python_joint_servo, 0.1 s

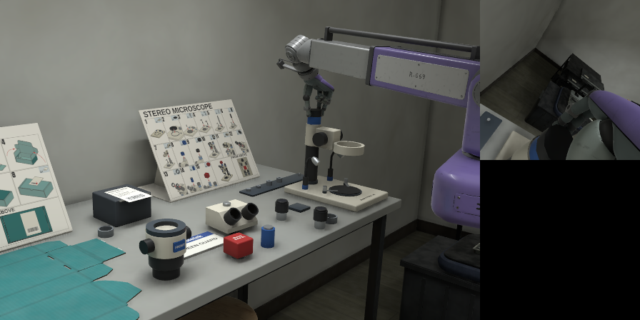R joints 27 94 222 -36 -86 80, 659 -430 263, 1 0 -100, -29 -96 -1, 40, tips 14 18 122, 24 74 123, 6 72 123, -8 28 66, -17 30 57. Torso joints 700. Base. Camera -48 1162 530, 51 -82 -24, -85 -53 3
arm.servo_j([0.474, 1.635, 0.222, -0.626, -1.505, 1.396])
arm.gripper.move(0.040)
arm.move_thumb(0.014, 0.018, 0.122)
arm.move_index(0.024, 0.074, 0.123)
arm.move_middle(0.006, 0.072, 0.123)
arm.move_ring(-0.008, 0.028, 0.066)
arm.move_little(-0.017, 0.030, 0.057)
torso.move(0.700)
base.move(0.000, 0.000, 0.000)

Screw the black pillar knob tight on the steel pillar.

arm.servo_j([0.467, 1.629, 0.281, -0.628, -1.818, 1.805])
arm.gripper.move(0.025)
arm.move_thumb(0.015, 0.025, 0.121)
arm.move_index(0.024, 0.071, 0.123)
arm.move_middle(0.006, 0.068, 0.122)
arm.move_ring(-0.008, 0.028, 0.065)
arm.move_little(-0.016, 0.030, 0.057)
